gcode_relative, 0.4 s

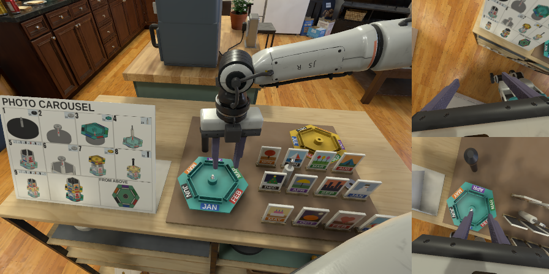R 429 -234 926, 1 0 -100, -39 -92 0, 43. L 403 363 1175, 0 0 -100, 0 -100 0, 128. Base. Head -26 44. Camera 144 -36 1352, 65 -32 -69, -44 -90 0

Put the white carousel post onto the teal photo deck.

T1 G91 G1 X-34.3 Y-84.8 Z20.9 A0.0 B0.0 C0.0 S41.2
